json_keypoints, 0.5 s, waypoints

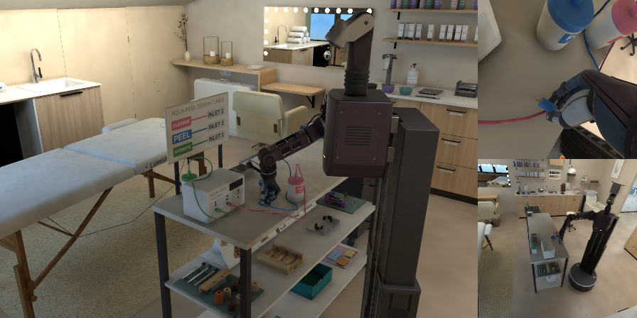R 317 -381 921, 25 43 -86, -49 -71 -50, 8, tips 12 28 105, 20 50 106, 5 48 105, -8 35 47, -18 35 43. Base. Camera 219 1200 1713, 12 -93 -35, -99 -12 0
{"arm": {"points": [286.8, -433.0, 1025.2, 323.8, -371.0, 928.5, 310.2, -390.8, 914.5], "thumb": [11.6, 28.4, 104.6], "index": [19.9, 49.7, 105.6], "middle": [5.1, 48.0, 105.1], "ring": [-8.0, 35.3, 47.3], "little": [-18.4, 34.8, 42.6]}, "base": [0.0, 0.0, 0.000]}

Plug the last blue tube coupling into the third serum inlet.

{"arm": {"points": [283.7, -432.5, 1018.7, 321.1, -375.3, 919.5, 310.5, -389.0, 909.6], "thumb": [14.4, 50.0, 96.0], "index": [18.6, 38.9, 101.8], "middle": [4.6, 39.0, 100.7], "ring": [-8.0, 35.4, 47.2], "little": [-18.2, 34.8, 42.5]}, "base": [-0.1, -0.1, 0.000]}
